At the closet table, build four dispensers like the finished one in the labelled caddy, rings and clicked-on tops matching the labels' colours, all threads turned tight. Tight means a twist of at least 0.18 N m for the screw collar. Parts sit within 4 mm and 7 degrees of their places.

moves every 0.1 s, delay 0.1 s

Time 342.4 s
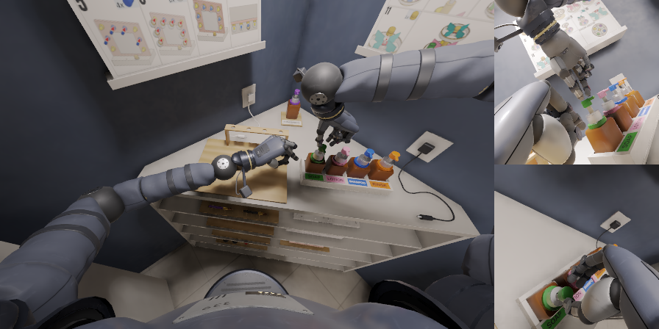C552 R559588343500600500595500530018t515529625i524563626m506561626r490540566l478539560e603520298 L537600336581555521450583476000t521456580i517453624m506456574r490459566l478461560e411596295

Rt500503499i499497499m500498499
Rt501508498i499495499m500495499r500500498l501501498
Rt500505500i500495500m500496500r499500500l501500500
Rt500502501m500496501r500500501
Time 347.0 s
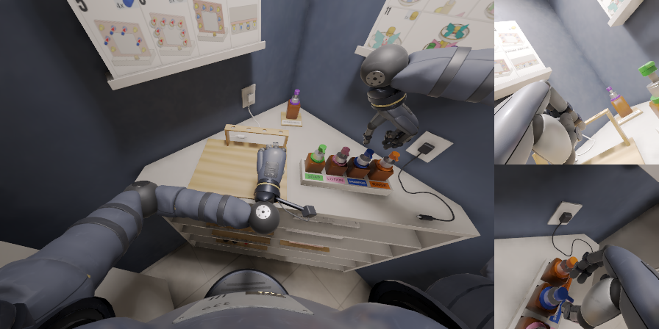C552 R592584337500600500598500480036t515522624i523572625m506572625r490540566l479539559e619525284 L523599340513555583495584446000t521456580i517453624m506456574r490459566l478461560e437600300

L494499502500482501500e527519487
L495500502500483501500e525518485
L496500501501487501500e519514487
L498500501501492500500e512509491
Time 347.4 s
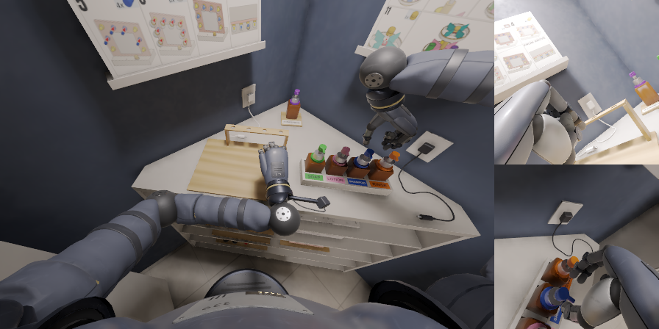C552 R592584337500600500598500480036t515522624i523572625m506572625r490540566l479539559e619525284 L520599341491554583507584446000t521456580i517453624m506456574r490459566l478461560e447607295

hold
L499499500500499500500
hold
hold
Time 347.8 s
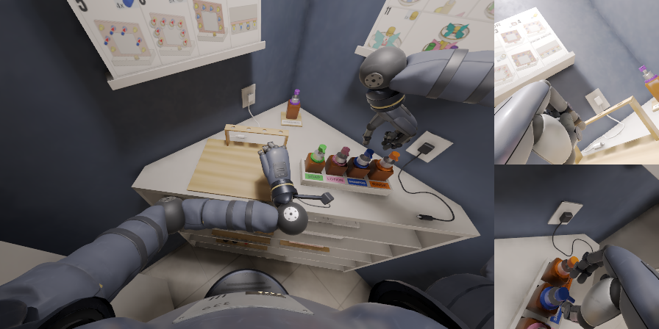C552 R592584337500600500598500480036t515522624i523572625m506572625r490540566l479539559e619525284 L520599341487554583510584447000t521456580i517453624m506456574r490459566l478461560e449608294

hold
R499500501
R498500501 L501500500 B500500498
R498500501 L502500500 B500500496
R498500501 L503500499500501500500 B500500493
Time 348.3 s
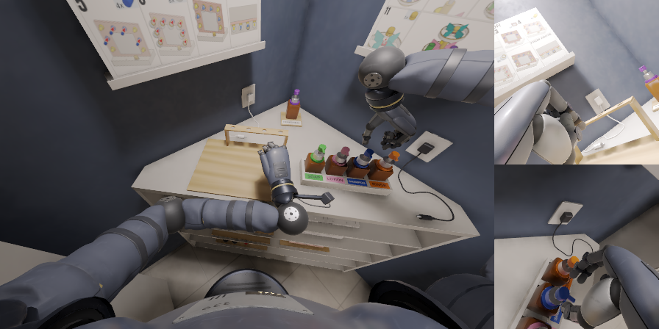C552 R592584338500600500598500480036t515522624i523572625m506572625r490540566l479539559e619524284 L520598341487554583510584447000t521456580i517453624m506456574r490459566l478461560e449608294

R498500502 L504500499 B500500492
R496500503500499500500 L504500499500501500500 B500500490
R494500504500498500500 L503500499 B500500489
R492500505500498500500 L502500499500501500500 B500500487
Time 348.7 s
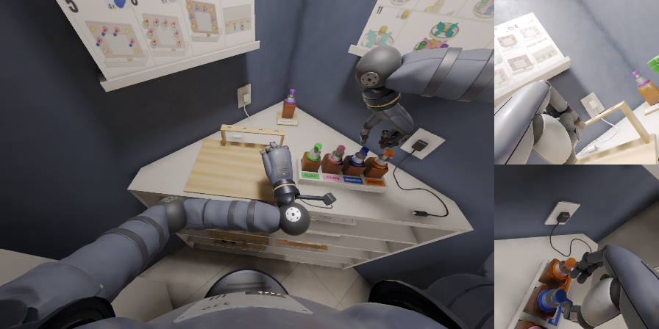C552 R590584339500600500598500481036t515522624i523572625m506572625r490540566l479539559e618524286 L522598341488554583509584447000t521456580i517453624m506456574r490459566l478461560e450608294

R490500507500498500500 L502500499 B500500486
R489500508500498500500 L503500499 B500500485
R488500508500497500500 L503500500500501500500 B500500484
R487500508500497500500 L503500500 B500500482
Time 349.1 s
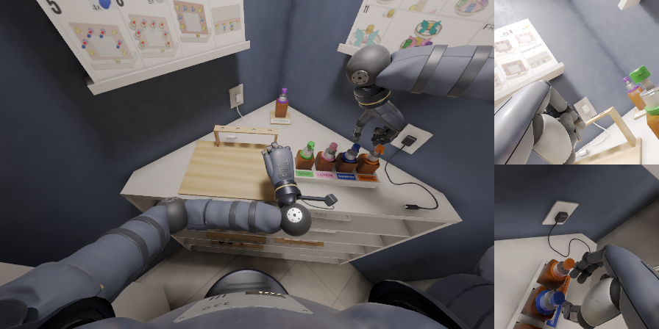C552 R585584342500600500599500485036t515522624i523572625m506572625r490540566l479539559e614523289 L523599341489554584508584447000t521456580i517453624m506456574r490459566l478461560e450608293

R486500509500497500500 L502500499 B500500481
R485500510500496500500e488494510 L502500499 B500500480
R483500510500496500500 L502500499500501500500 B500500479
R482499511500496500500 L502500499 B500500478
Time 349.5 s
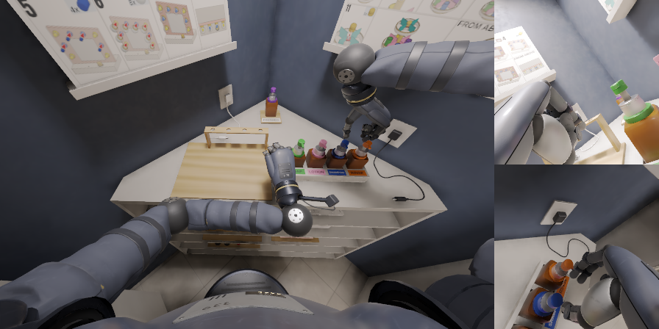C552 R579585346500600500599500490036t515522624i523572625m506572625r490540566l479539559e609521294 L524599341490554584508584447000t521456580i517453624m506456574r490459566l478461560e451608293

R481500511500496500500 L502500499 B500500477
R481500511500496501500 B500500476
R480500511500495501500 L501500500 B500500476
R478499511501495500500 L501500500 B500500476
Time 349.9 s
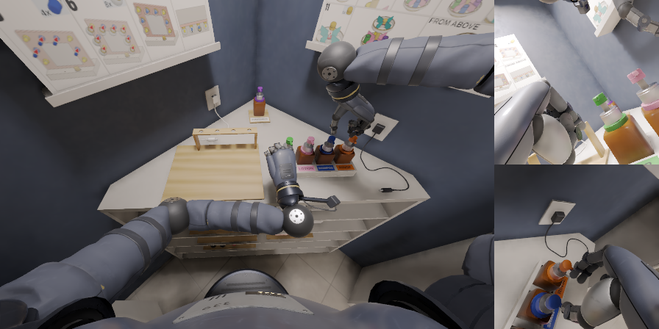C552 R571585351500600499600500496036t515522624i523572625m506572625r490540566l479539559e602521299 L524599340490554584507584447000t521456580i517453624m506456574r490459566l478461560e451608293

R477500511501495500500 B500500476
R477500511500495500500 L500500500500501500500 B500500475
R477500510500495500500 B500500475
R476500510500495500500 B500500475
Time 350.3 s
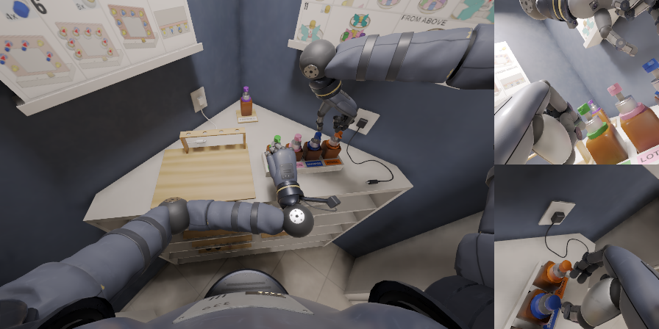C552 R561585356500600500600500503036t515522624i523572625m506572625r490540566l479539559e595520304 L525599340491554584507584447000t521456580i517453624m506456574r490459566l478461560e451608293

R476500510500495500500 B500500475
R476500509500495500500 B500500476
R476499509500495500500 B500500476
R475500508500495500500 B500500477
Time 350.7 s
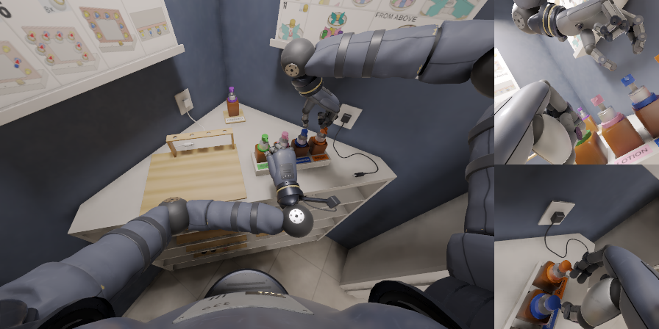C552 R551585360500600499599500511036t515522624i523572625m506572625r490540566l479539559e586521309 L525599340491554584507584447000t521456580i517453624m506456574r490459566l478461560e451608293

R476500508500495500500e480498507 L499500500 B500500477
R477500507501495500500e480497506 B500500478
R477499506501496500500 L498499500500499500500 B500500479
R477500506500496501500 L498499500 B500500480
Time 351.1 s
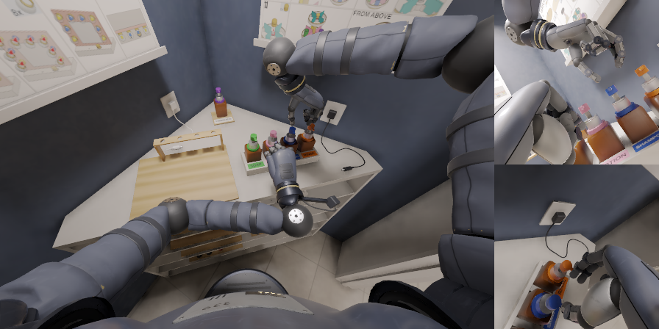C552 R540585363500600500598500518036t515522624i523572625m506572625r490540566l479539559e578520312 L524599340490554584507584447000t521456580i517453624m506456574r490459566l478461560e451608293

R478500506500496501500 B500500481
R480500505500496500500 L498500500 B500500482
R481500504500496500500 L498500500 B500500483
R481500503500496500500 L497500500500499500500 B500500484
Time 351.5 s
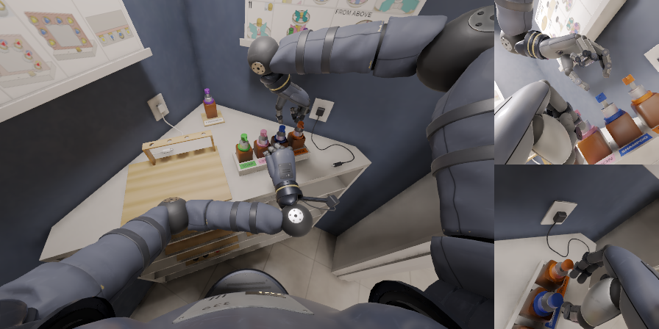C552 R532585366500600499597500524036t515522624i523572625m506572625r490540566l479539559e571521314 L524599341490554584507584447000t521456580i517453624m506456574r490459566l478461560e451608293

R482500503500496500500 L498500500 B500500486
R484499503500497500500 L498500501 B500500488
R485499503500497500500 L497500501 B500500489
R487500502 L496500500500499500500 B500500490
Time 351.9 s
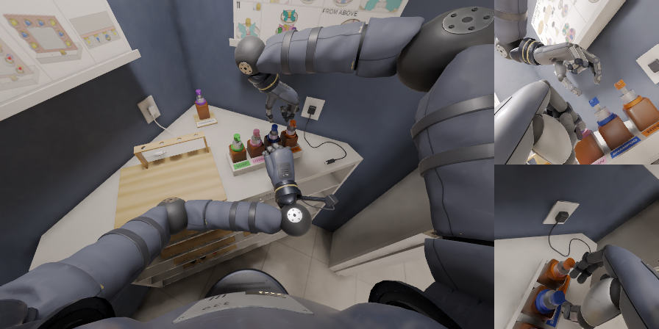C552 R524585367500600499596500528036t515522624i523572625m506572625r490540566l479539559e565521315 L522599341489554584508584447000t521456580i517453624m506456574r490459566l478461560e450608293

R488500501501498500500 L497500500 B500500492
R490500501501498500500 L497500500 B500500494
R492500501500498500500 L497500501500499500500 B500500496
R493500501 L496500501
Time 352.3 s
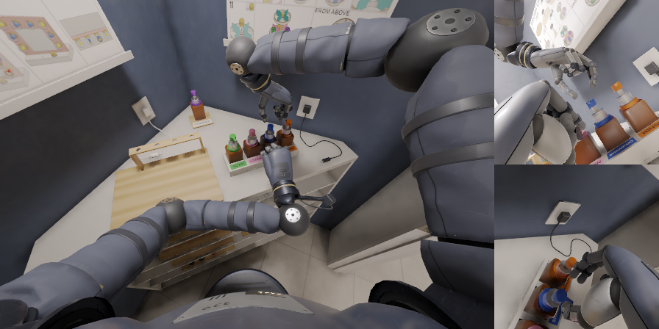C552 R520585368500600500595500531036t515522624i523572625m506572625r490540566l479539559e561522316 L521599341488554583509584447000t521456580i517453624m506456574r490459566l478461560e449608293

R494500500500499500500 L496500501500499500500 B500500499
R496500500 L497500500
R497500500500499500500 L498500500
L498500500
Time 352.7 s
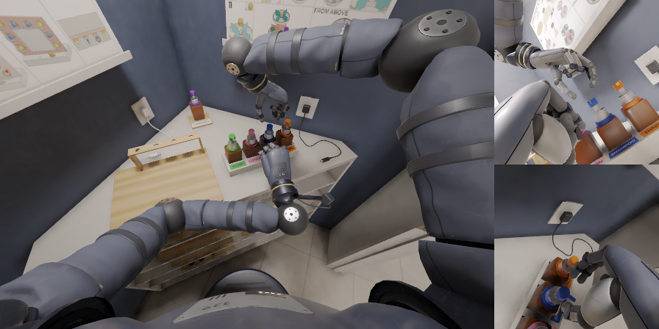C552 R518585368500600500595500532036t515522624i523572625m506572625r490540566l479539559e560522316 L520599341487554583509584447000t521456580i517453624m506456574r490459566l478461560e449608293

hold
hold
hold
R501502500t500503500i500496500m500497500 L500501504
R502504500i500499500m500498499r500501499 L499502508501499498500
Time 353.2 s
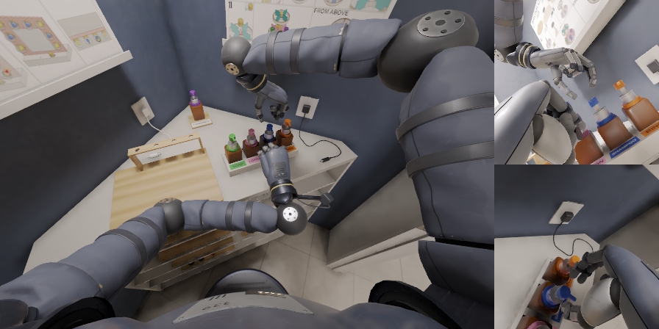C552 R518585368500600500595500533036t515522624i523572625m506572625r490540566l479539559e560522316 L520599342487554583509584447000t521456580i517453624m506456574r490459566l478461560e448608293

R502507500i500498500m500497500 L498503515502499497500e499503497
R502509500500501500500t500503500m500498500 L499504520502499496500e499503497
R502509500t500508498i500496499m500495499r500500498l500500498 L498506522502499496500
R501508500t500501500i500499500m500499500r500500501l501500500 L498505522502499496500
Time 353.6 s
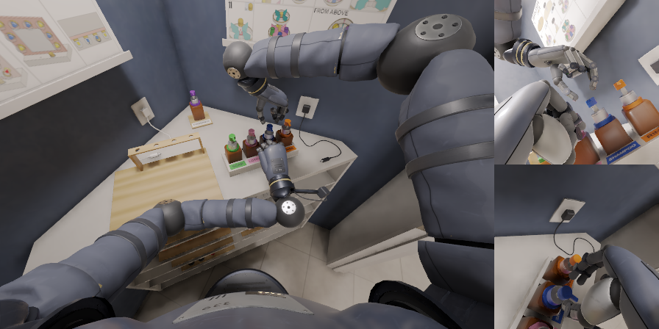C552 R519588368500600499595500532028t516526624i523569625m506569625r490541566l479539559e560524317 L519601349488553584514585449000t521456580i517453624m506456574r490459566l478461560e448609292

R500508500t500505499i500497500m500497499r500500499l500500499 L498505519502499497500
R500508499t499496502i500501501m500502501r500500501l500500501 L499504515
R500508499t499496501 L499503511501500499500
R500508500 L499503508
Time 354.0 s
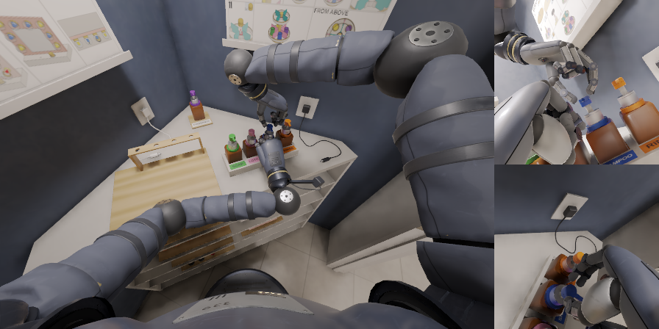C552 R519591368500600499595500532025t515527624i523568625m506567625r490540565l479539559e560526317 L518603356489551585517585451000t521456580i517453624m506456574r490459566l478461560e448609293

R500507500 L499504506
R500505500 L500503504
L500502502
hold
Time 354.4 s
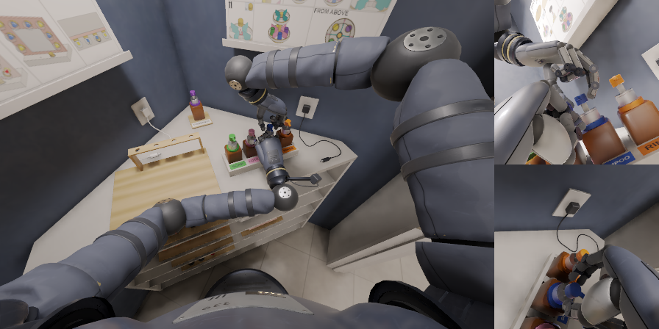C552 R519594368500600499595500532029t515525624i523569626m506568626r490540566l479539559e560527317 L518604359490551586518586451000t521456580i517453624m506456574r490459566l478461560e448609293

hold
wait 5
R500500499 L500501501
L500502502
L500504502
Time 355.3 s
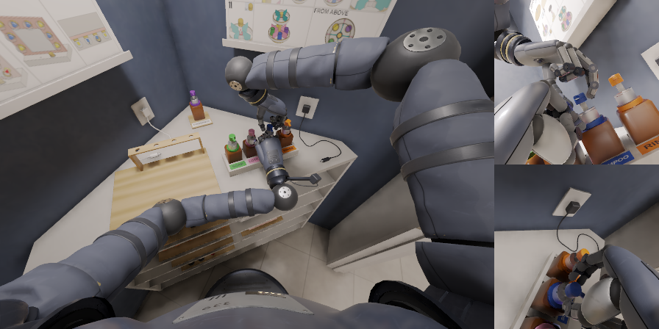C552 R519594368500600499595500532029t515525624i523569626m506568626r490540566l479539559e560527318 L518605359490551586518586451000t521456580i517453624m506456574r490459566l478461560e448609293

L500504502
L500505501i500499500
L500507502
L500509503i500499500
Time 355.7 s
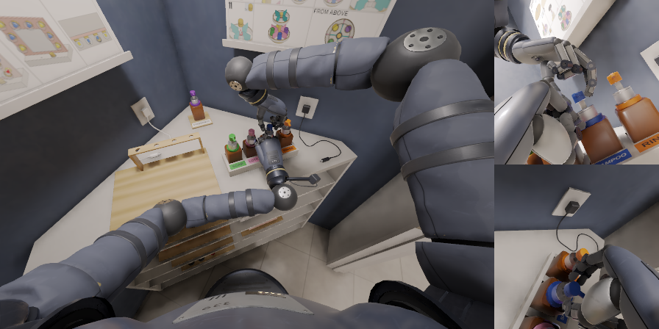C552 R519594368500600500595500532029t515525624i523569626m506568626r490540566l479539559e560527318 L518606360490550586518586452000t521456580i517451625m506456574r490459566l478461560e448609293

L499510503
R500501502 L499512504
R500501502500500500500 L499513505498499500500
L498514505
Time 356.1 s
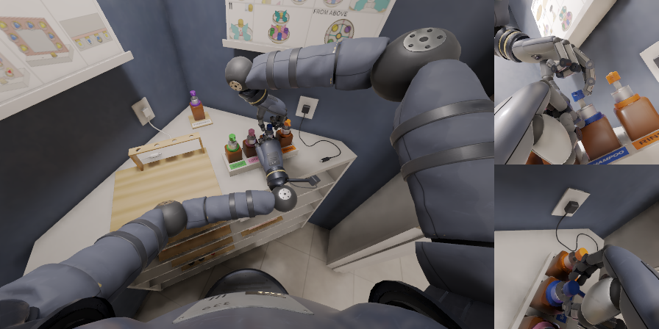C552 R519594368500600500595500532029t515525624i523569626m506568626r490540566l479539559e560527319 L519607360490549587519586453000t521456580i516447626m506456574r490459566l478461560e448610293

L498514506i501505499e499500501
hold
hold
R500502504 Li502513496
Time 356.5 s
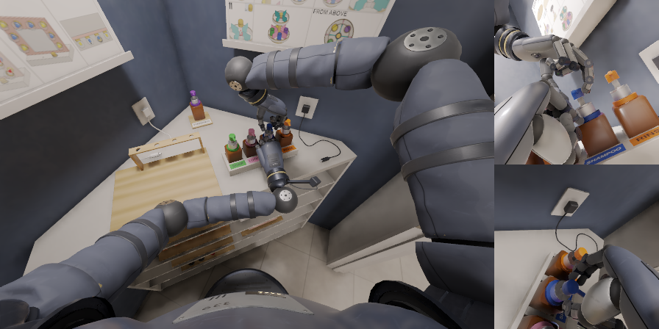C552 R519594368500600500595500532029t515525624i523569626m506568626r490540566l479539559e560527319 L519607359490549587519586453000t521456580i516443627m506456574r490459566l478461560e448609293

Li502515495
Li502516495
R500503505 Li503517494
R500504507 Li503518494
R500504507 Li503519493
R500504507 Li503519493
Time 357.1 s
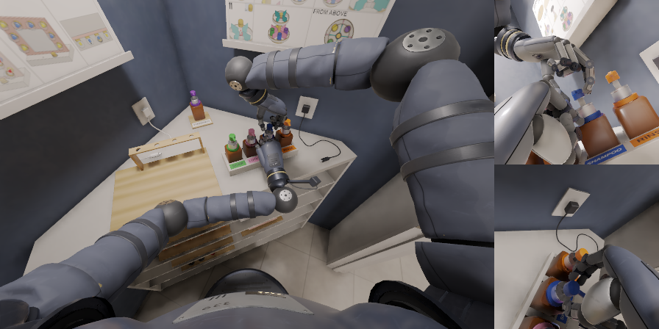C552 R519594369500600500595500532029t515525624i523569626m506568626r490540566l479539559e560527319 L519607360490549587519587454000t521456580i516445627m506456574r490459566l478461560e449609294

Li504520493
Li504521492
hold
Li503515494
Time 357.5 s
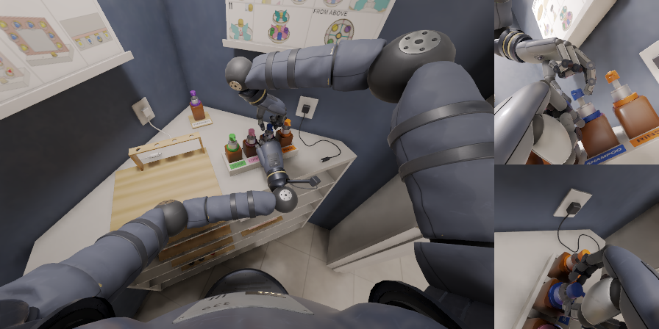C552 R519594370500600500595500532029t515525624i523569626m506568626r490540566l479539559e559527319 L519607360490549587519587453000t521456580i517451625m506456574r490459566l478461560e448609293

hold
hold
R501502504
R501503505 Li502513494
R501503505
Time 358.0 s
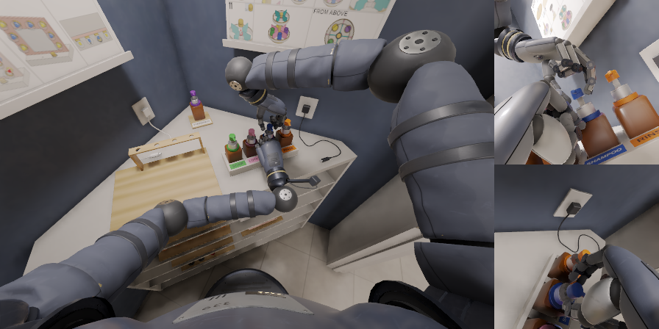C552 R519594370500600500595500532029t515525624i523569626m506568626r490540566l479539559e560528319 L519607360490549586519586453000t521456580i517452625m506456574r490459566l478461560e448609293

R500503504 Li501513494
hold
Li498512494
Li502511495
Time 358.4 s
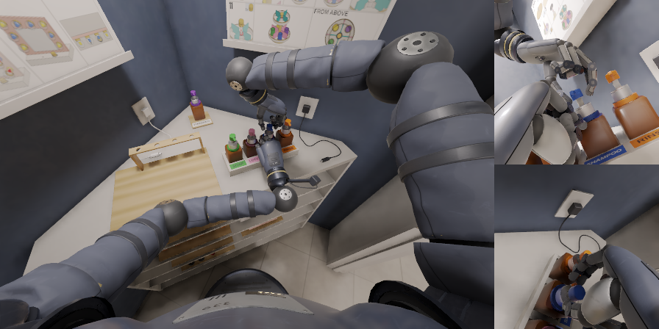C552 R519595370500600500595500532029t515525624i523569626m506568626r490540566l479539559e559528319 L519607360490549587519586453000t521456580i517453624m506456574r490459566l478461560e448609293

Li502511495
Li503513494
Li503514493
Li503513494
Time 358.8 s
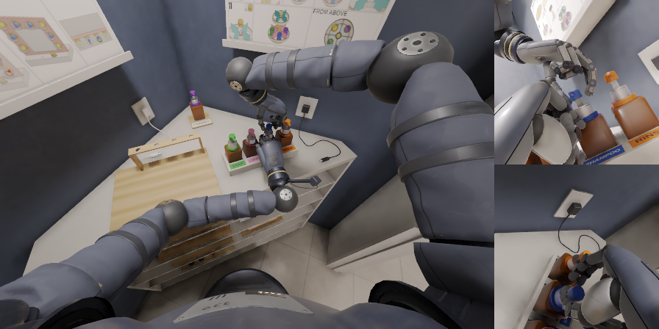C552 R519595370500600500595500532029t515525624i523569626m506568626r490540566l479539559e559528319 L519607360490549587519586453000t521456580i517451625m506456574r490459566l478461560e449609293

R499500501 Li503515494
R498499498 L495512506i501512495
R499500499 L496512507i500514494
L495513508498499501500i503515493
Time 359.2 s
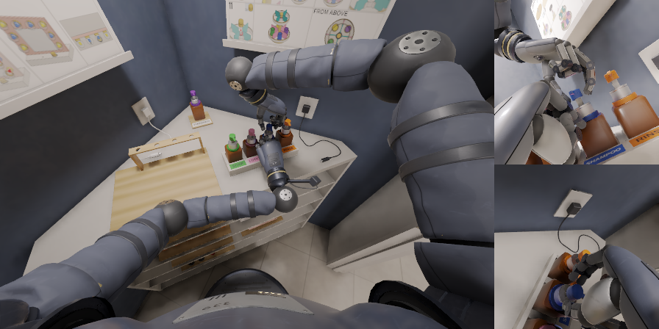C552 R519594369500600500595500532029t515525624i523569626m506568626r490540566l479539559e560527319 L519607360491549587519586453000t521456580i517451625m506456574r490459566l478461560e448609293

Li503516493
hold
L494514508i504516493
L494514508
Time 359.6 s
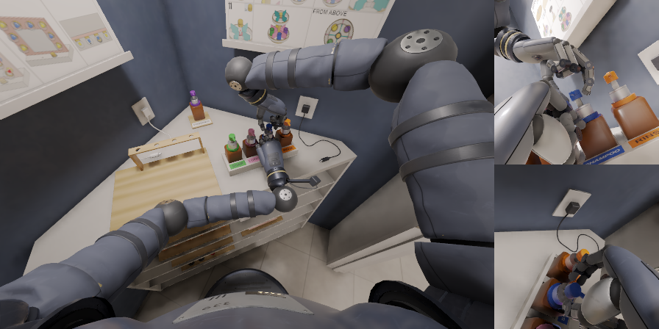C552 R519594369500600500595500532029t515525624i523569626m506568626r490540566l479539559e560527319 L519607360491549587518587453000t521456580i517451625m506456574r490459566l478461560e448609294

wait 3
Li504516493
hold
R498502504
hold
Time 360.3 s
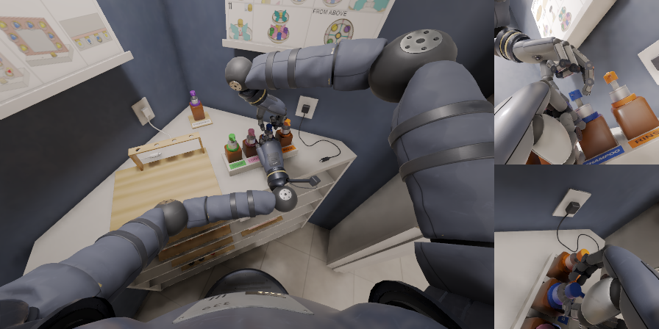C552 R519594369500600500595500532029t515525624i523569626m506568626r490540566l479539559e559527319 L519607360491549587518587454000t521456580i517452625m506456574r490459566l478461560e448609294

hold
hold
Rt500506500i500495500m500494500
hold
Rt500505500i500494500m500494500
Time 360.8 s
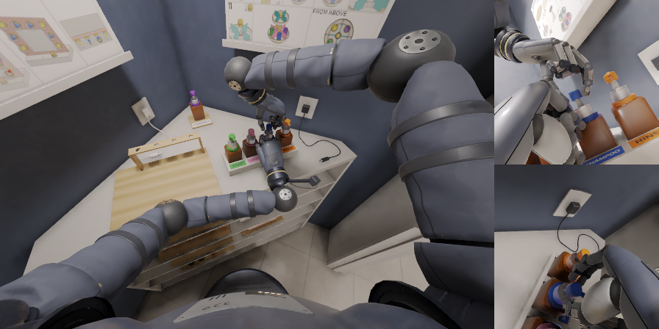C552 R519594369500600500595500532021t515529624i523565626m506564626r490540566l479539559e559527319 L519607360491549587518587454000t521456580i517452625m506456574r490459566l478461560e448609294

Rt500504500i500494500m500494500
Rt500504500i500494500m500499500
Rt501503499i500497499m500497498
Rt502519493i499491496m499490495r500500498l500500499
Rt503528488i498487494m499485493r500500497l501500497
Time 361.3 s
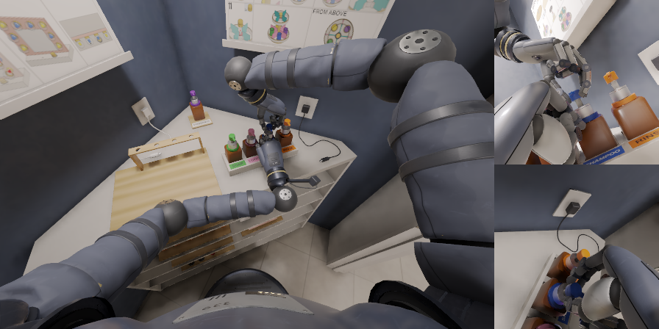C552 R519594369500600500595500532016t515531625i524561626m507562625r490540566l479539559e559527319 L519607360491549587518587454000t521456580i517452625m506456574r490459566l478461560e448609294

Rt503527489
Ri497487495r500500497l501501497
Rr500500497
Rr500500497l500500498
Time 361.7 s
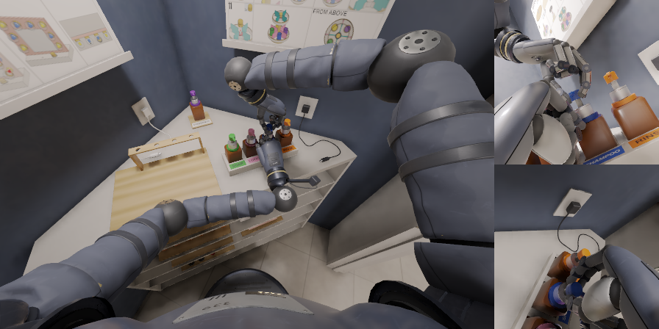C552 R519594369500600500595500532013t515533624i524560625m506561625r490540562l479540556e559527319 L519607360491549587518587454000t521456580i517452625m506456574r490459566l478461560e448609294

Rr500500497l500500498 Li504515493
R499501503
R499500503r500501497l500501498
R499499503
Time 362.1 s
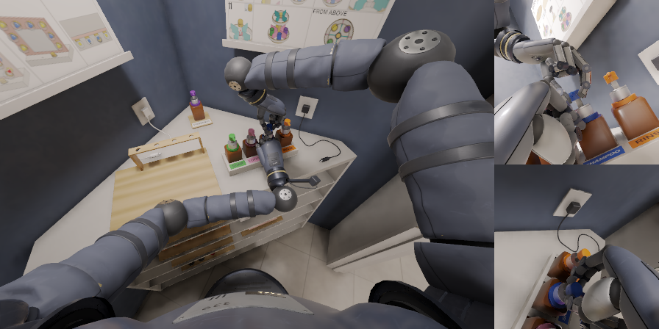C552 R519594369500600500595500532013t515533624i524560625m506561625r490540559l479540553e559527319 L519607360491549587518587454000t521456580i517452625m506456574r490459566l478461560e448609294

R499498503t504528489i498485495l500501498
R500497503t504531486i497484494m499484492r499501499 Li504516492
Rt505534484i497482493m499482491l500501499
Rt505535482i496481492m499481490r499501499 Li504517492
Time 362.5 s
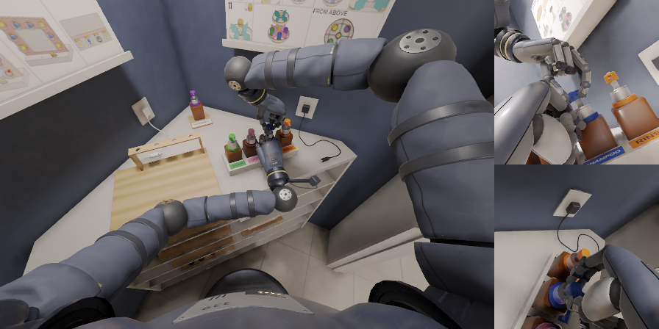C552 R519594369500600500595500532013t515533624i524560625m507561625r490542556l478542551e559527319 L519607360491548587518587454000t521456580i517452624m506456574r490459566l478461560e448609293

Rr500502499 Li503515493
hold
R499497504 Li504516493
hold
R499496504 Li504517492
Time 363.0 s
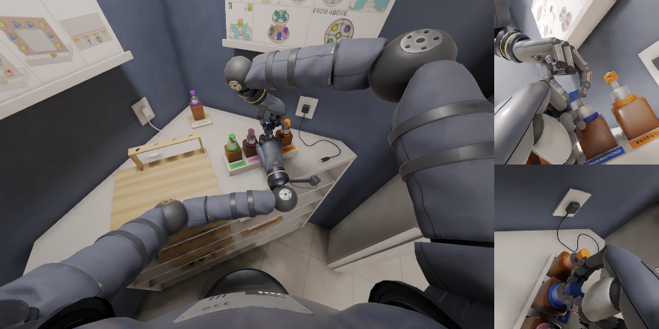C552 R519594369500600500595500532013t515533624i523560625m509561625r490543556l478542551e559527319 L519607360491549587518587454000t521456580i517452625m506456574r490459566l478461560e448609293

R499495504
R499494504
hold
R499493504 Li504516493
hold
R500492504
